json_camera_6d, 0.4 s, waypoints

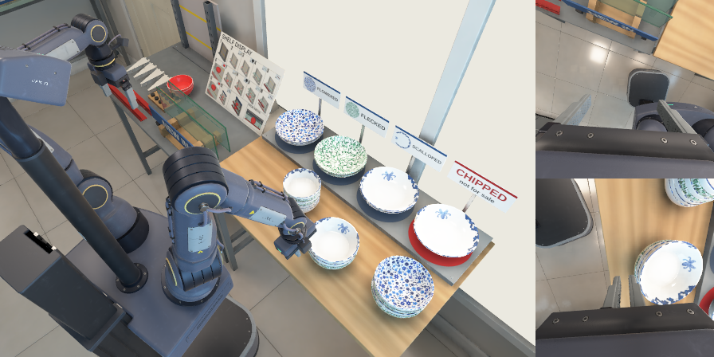R 91 203 1048, 19 52 83, 73 -65 23, 12. L -454 -247 1134, 5 63 78, 83 40 -38, 110. Base. Camera 1084, -5 -63 -78
{"right": {"position": [0.091, 0.203, 1.048], "rotation": [-0.659, -0.561, 0.500, 0.726, -0.648, 0.231], "gripper": 0.012}, "left": {"position": [-0.454, -0.247, 1.134], "rotation": [0.555, -0.664, 0.501, 0.830, 0.404, -0.384], "gripper": 0.110}, "base": [0.000, 0.000, 0.000]}

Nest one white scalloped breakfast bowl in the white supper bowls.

{"right": {"position": [0.125, 0.204, 1.054], "rotation": [-0.659, -0.561, 0.501, 0.726, -0.647, 0.231], "gripper": 0.012}, "left": {"position": [-0.453, -0.247, 1.134], "rotation": [0.555, -0.664, 0.501, 0.830, 0.404, -0.384], "gripper": 0.110}, "base": [0.000, 0.000, 0.001]}
